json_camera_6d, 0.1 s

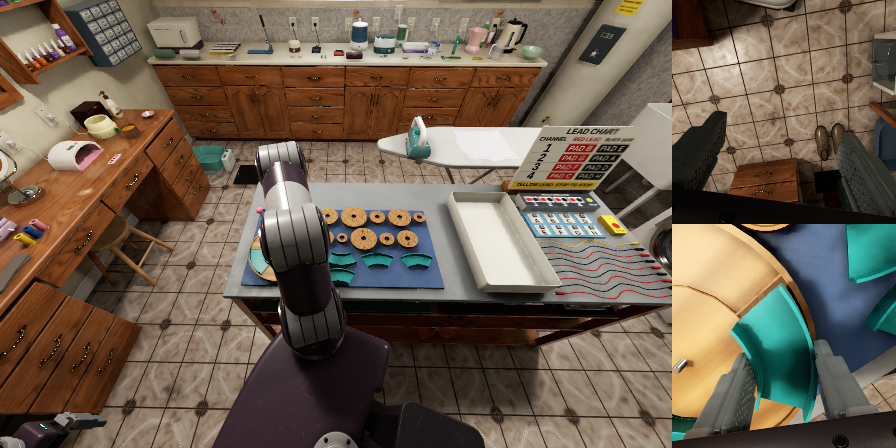R -127 120 891, 0 62 78, 86 40 -32, 50. L -509 442 456, 0 62 79, -36 74 -57, 94. Base. Head -69 52. Camera 852, 0 -61 -79
{"right": {"position": [-0.127, 0.120, 0.891], "rotation": [0.512, -0.672, 0.534, 0.859, 0.400, -0.320], "gripper": 0.050}, "left": {"position": [-0.509, 0.442, 0.456], "rotation": [0.935, 0.280, -0.220, -0.356, 0.737, -0.575], "gripper": 0.094}, "base": [0.000, 0.000, 0.000], "head": [-1.207, 0.908]}

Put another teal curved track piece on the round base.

{"right": {"position": [-0.127, 0.126, 0.901], "rotation": [0.512, -0.674, 0.533, 0.859, 0.400, -0.319], "gripper": 0.046}, "left": {"position": [-0.509, 0.442, 0.456], "rotation": [0.935, 0.280, -0.218, -0.356, 0.737, -0.574], "gripper": 0.094}, "base": [0.000, 0.000, 0.000], "head": [-1.205, 0.908]}
